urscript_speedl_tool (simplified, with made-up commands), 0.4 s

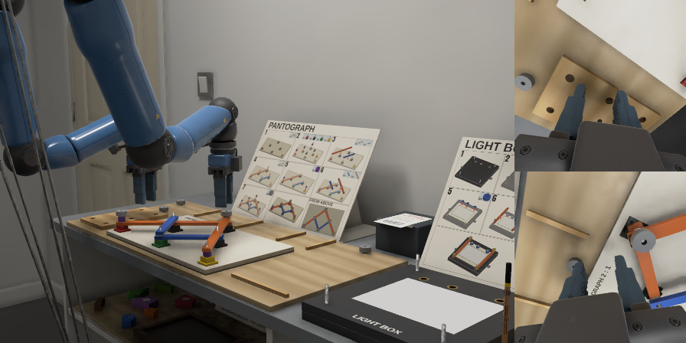R -88 330 1564, 0 100 0, -26 0 -96, 37. L -303 340 1659, 0 100 0, -44 0 -90, 37. Base. Camera 1248, 0 16 99, 100 1 0

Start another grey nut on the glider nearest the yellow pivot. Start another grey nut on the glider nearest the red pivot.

right: speedl(in_tool([-0.025, -0.067, 0.045, 0.01, 0.00, -1.80]), a=5)
right: rq_move(155)
left: speedl(in_tool([-0.028, -0.180, 0.036, -0.01, 0.00, -1.68]), a=5)
left: rq_move(154)
set_base([0.000, 0.000, 0.000])
